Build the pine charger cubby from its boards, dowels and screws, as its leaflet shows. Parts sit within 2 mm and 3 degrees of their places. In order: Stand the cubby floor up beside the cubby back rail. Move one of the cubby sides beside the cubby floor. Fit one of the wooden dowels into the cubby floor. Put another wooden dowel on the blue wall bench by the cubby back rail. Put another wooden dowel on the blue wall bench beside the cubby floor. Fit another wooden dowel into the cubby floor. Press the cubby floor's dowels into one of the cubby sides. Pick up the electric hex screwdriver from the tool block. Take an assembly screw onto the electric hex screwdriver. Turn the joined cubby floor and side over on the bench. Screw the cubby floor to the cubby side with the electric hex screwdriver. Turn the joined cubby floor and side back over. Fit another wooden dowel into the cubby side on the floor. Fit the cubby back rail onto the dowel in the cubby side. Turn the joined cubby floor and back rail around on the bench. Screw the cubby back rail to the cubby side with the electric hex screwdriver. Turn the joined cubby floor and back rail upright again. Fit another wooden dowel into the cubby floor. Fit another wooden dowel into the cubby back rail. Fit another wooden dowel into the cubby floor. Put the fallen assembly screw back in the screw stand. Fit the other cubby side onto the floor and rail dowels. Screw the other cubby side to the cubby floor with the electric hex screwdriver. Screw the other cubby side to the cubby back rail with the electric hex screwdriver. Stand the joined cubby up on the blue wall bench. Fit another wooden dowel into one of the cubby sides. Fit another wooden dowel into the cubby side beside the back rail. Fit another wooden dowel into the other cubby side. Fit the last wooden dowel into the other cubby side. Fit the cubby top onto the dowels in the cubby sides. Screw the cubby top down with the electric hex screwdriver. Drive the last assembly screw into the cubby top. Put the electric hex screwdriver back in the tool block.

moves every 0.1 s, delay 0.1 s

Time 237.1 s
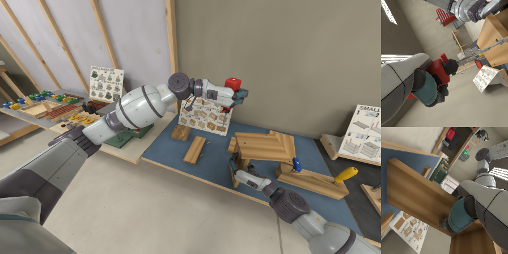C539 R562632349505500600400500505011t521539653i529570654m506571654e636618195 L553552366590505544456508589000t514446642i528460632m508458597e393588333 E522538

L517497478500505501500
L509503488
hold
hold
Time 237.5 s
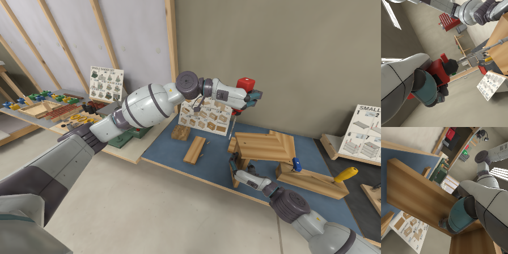C539 R561632349505500600400500505011t521539653i529570654m506571654e636618195 L560551358592506539461508592000t514446642i528460632m508458597e399586336 E522538

hold
L515499500
L530499500
L539500499500500502500
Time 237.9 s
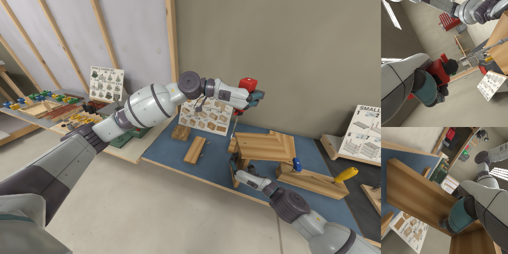C539 R562632349505500600400500505011t521539653i529570654m506571654e637618195 L564551358592505539461508592000t514446642i528460632m508458597e401587337 E522538

Rt497539483i500475489m501487494 L536501500
L526505499
L515509500
Ri504473488 L505506500
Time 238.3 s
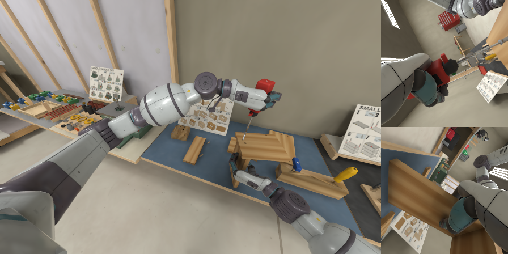C539 R561632349505500600400500505011t519539653i524571654m506571654e636618194 L576552358592506539461507592000t514446642i528460632m508458597e413585342 E522538

hold
hold
Ri501474488 L500500499
L500500499
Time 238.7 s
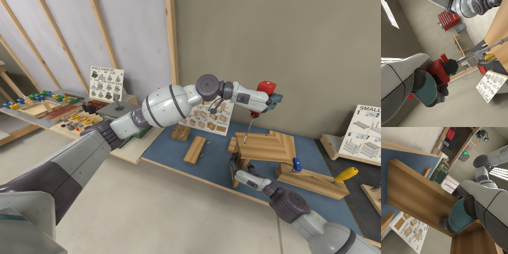C539 R561632349505500600400500505011t519539653i529571654m506571654e636618195 L577554358592506539461507592000t514446642i528460632m508458597e414586342 E522538

hold
hold
L499499499
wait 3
L500503498
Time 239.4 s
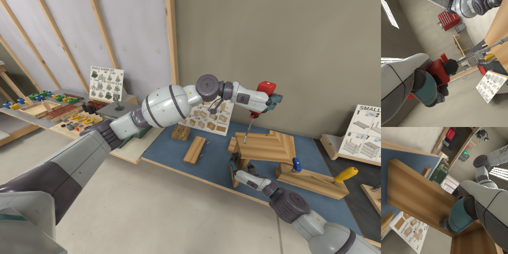C539 R561632349505500600400500505011t519539653i529571654m506571654e636618194 L577554358592506539461507592000t514446642i528460632m508458597e414586342 E522538

L500506498
L500509498
L500508499500500501500
hold
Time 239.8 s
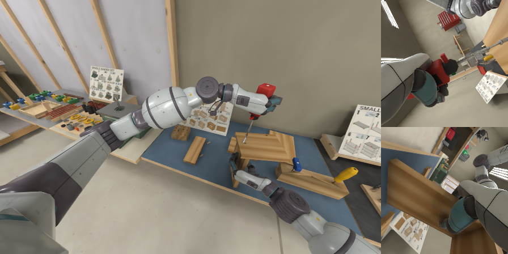C539 R562632349505500600400500505011t519539653i529571654m506571654e636618195 L577556357592507539461507592000t514446642i528460632m507457597e414587342 E522538

Rt500538483i500475488 L500507500
hold
hold
Rt500539483i494478490 L500498500
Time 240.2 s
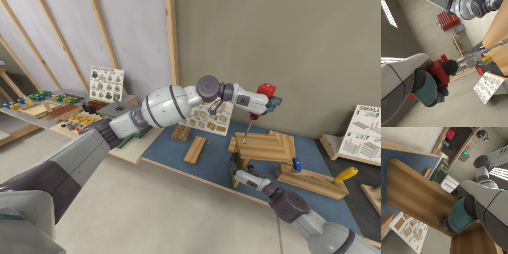C539 R561632350505500600400500505011t520539653i536570654m506571654e636619195 L577556358592509539460507591000t513446642i528461632m507457597e414585343 E522538

L498491500
L490487500
Rt502539483i496476489 L480488500
L472491500
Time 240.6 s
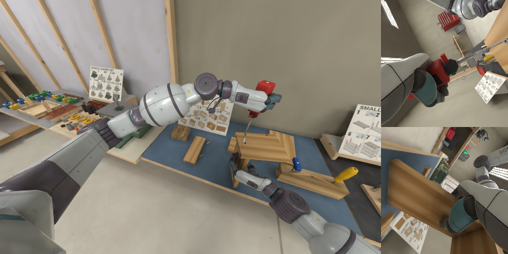C539 R561632349505500600400500505011t519539653i531571655m506571654e636618194 L574553357592508539460507592000t514446642i528461632m507457597e412584342 E522538

L469495500500500499500
Rt505538484i504473488 L470497501499500499500
L473498501
L483498500
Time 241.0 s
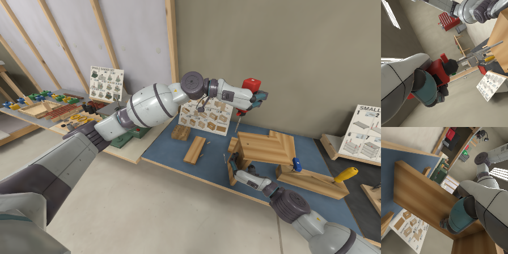C539 R562632349505500600400500505011t518539653i527572655m506571654e636618194 L563551358592506539460508591000t514446642i528461632m507457597e403586338 E522538

hold
hold
hold
hold
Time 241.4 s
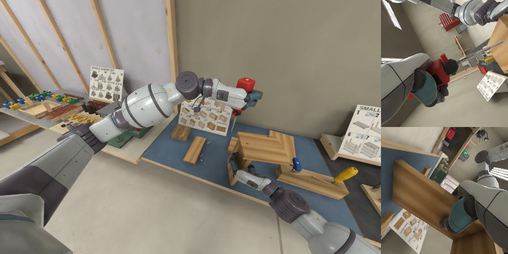C539 R561632349505500600400500505011t519539653i529572655m506570654e636618195 L560551358592506539461508592000t514446642i528461632m507457597e399586337 E522538

L499499500500500500500
R498500500500501499500
R492501503500505499500
R488501505500507499500
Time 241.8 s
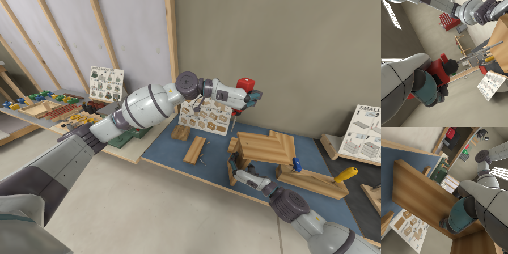C539 R561632350506500600400500506011t519539653i529572655m506570654e636619195 L560551358592505539461508592000t514446642i528461632m507457597e399587336 E522538

R490501503
Rt504539483i500475488
R499499499
hold
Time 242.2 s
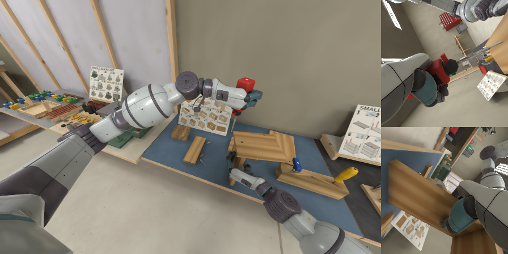C539 R558632351512500599401501512011t518539653i529571654m506571654e634622197 L560551358592505539461508592000t514446642i528461632m507457597e399587336 E522538

hold
R500499500
hold
Rt506539483 L493497506500499501500
L484494514500497501500
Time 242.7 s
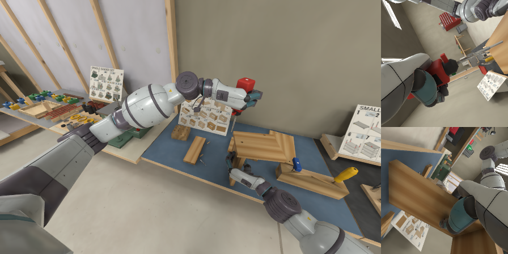C539 R558632351511500599401501511011t518539653i529571654m506571654e634621197 L560551358592505539461508592000t514446642i528461632m507457597e399587336 E522538

L472501523500496501500
L465513529499495500500
L462523532499494500500
L462525533500494500500
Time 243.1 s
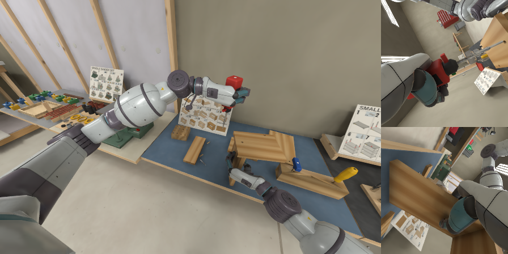C539 R558632351511500599401501511011t518539653i529571654m506571654e634621197 L550552367590506544456508589000t514446642i528461632m507457597e392587333 E522538

L462525533500494501500
L462525533500493501500
L462524534500493500500
Rt507540483 L462525533500494500500
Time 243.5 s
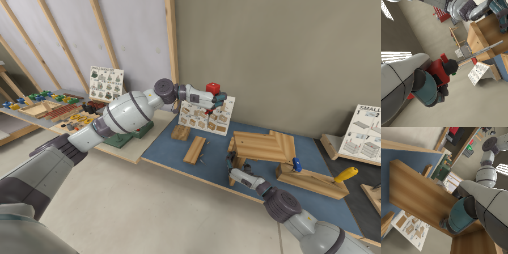C539 R558632351511500599401501511011t519539653i529571654m506571654e634621197 L534563381586505551448508585000t514446642i528461632m507457597e381592324 E522538

L462525533500493501500
L462524533500493501500
L463524533500493501500
L462525533499493501500
